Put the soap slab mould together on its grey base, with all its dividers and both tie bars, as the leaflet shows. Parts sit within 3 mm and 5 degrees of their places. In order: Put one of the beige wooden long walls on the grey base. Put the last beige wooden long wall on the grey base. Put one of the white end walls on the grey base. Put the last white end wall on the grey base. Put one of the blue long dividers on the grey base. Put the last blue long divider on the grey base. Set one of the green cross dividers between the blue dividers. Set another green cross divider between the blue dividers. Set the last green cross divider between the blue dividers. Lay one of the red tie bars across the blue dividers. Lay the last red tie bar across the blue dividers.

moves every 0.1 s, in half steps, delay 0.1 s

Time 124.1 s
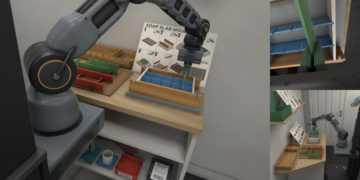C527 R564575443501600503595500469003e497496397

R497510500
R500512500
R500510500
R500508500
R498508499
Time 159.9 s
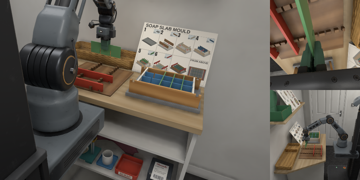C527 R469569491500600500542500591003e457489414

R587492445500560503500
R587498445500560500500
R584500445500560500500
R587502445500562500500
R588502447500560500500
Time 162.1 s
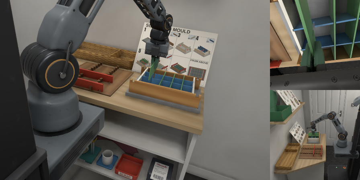C527 R530575454501600504595501470003e479485397

R500510500
R500510500
R500510500
R500508497
R501506496
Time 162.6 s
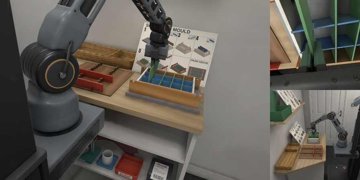C527 R530578454501600504595500470003e479486398

R502504497
R502504497
R501508498497500500500
R499510502
R499510504496500502500
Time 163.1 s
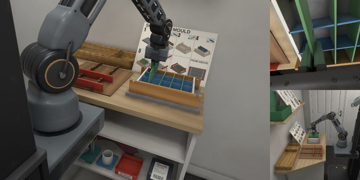C527 R530580453500600503595501470003e480486398

R500510503496500502500
R499510502497500500500
R499510502
R499510502
R499512502
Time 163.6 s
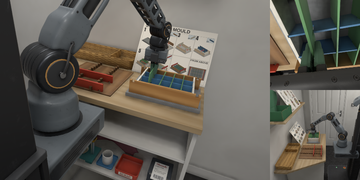C527 R530583453500600500595500469003e481488400

R499512502
R499510502
R499508502
R499506502
R500504500
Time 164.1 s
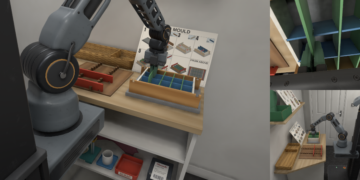C527 R530585454500600500595500470003e482489401

R501504498
R504504495
R504502495
hold
R499500502
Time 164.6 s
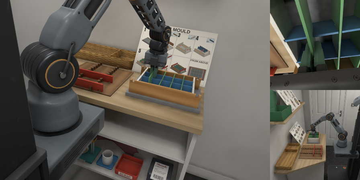C527 R530586453500600500595501470003e482489401

R498502503
R499506502
R500508500
R500510500
R500510500
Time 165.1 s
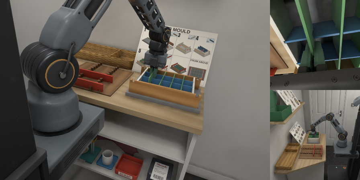C527 R530587453500600500595501470003e483489402

R500510500
R500510500
R500510500
R500510500
R500510500
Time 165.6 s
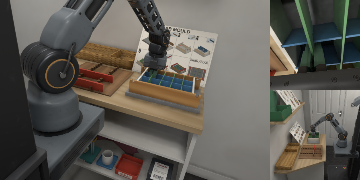C527 R530590453500600500595501470003e484490403

R500510500
R500510500
R500510500
hold
hold
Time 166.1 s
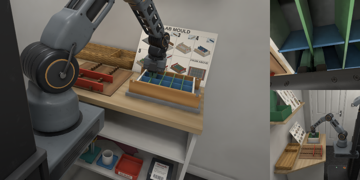C527 R530593453500600500595500470003e484491404

R500502500500500500514
R500502500500500500510
hold
hold
hold
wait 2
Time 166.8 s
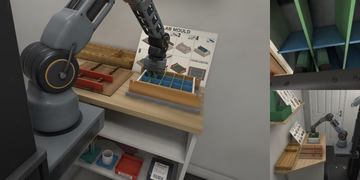C527 R530593453500600500595500470013e485492404

hold
R500480500
R498458499500500500509
R491424499500496500500
R478408496500488500500
R440426494500468500500
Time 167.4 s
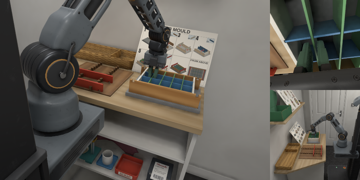C527 R529584453500600500596500471013e481488401

R404466490500448500500
R388492488497438500500
R385500488497436500500
R382504489499434502500
R381506488500434500500
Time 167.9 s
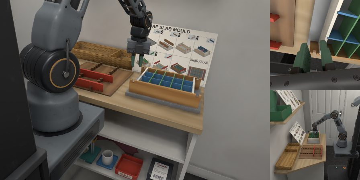C527 R506574451500600500599500515022e466478391

R382506486500436500500
R383506484499436502500
R382506486499436502500
R381506488500436503500
R383504487500436503500
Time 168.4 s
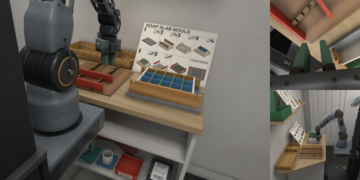C527 R474576447501600499573500568022e455474383

R391504487499440502500
R417504492499454502500
R445504494499470502500
R472502497502484501500
hold
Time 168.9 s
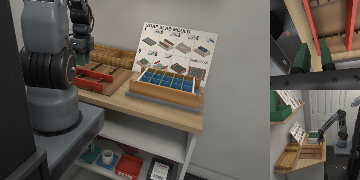C527 R449577445501600499534500594022e449473379

R498500499
hold
R500502500
R500510500
R500522500
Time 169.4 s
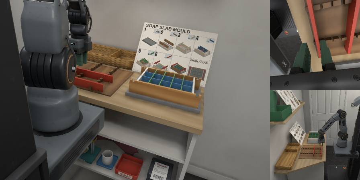C527 R448577444500600500532500595022e449473379

R499538502
R499552502497500500500
R500556500
R500554500500500500500
R501548498
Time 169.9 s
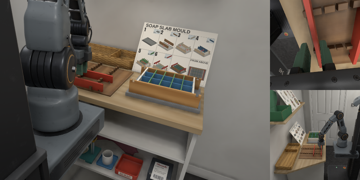C527 R448589445500600499532501595022e449475388

R501542498
R502532501
R500522503
R500510500
hold
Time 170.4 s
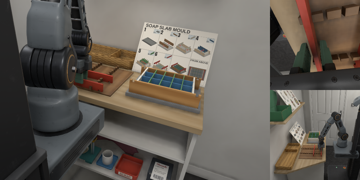C527 R448598445500600499532501595022e449478396

R500500500
R500500500500500500478
hold
hold
hold
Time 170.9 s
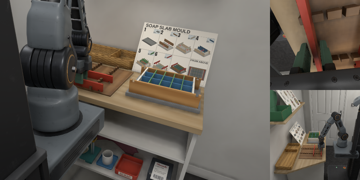C527 R448598445500600499532500595022e449478397

hold
hold
hold
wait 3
R500482500
R499460502
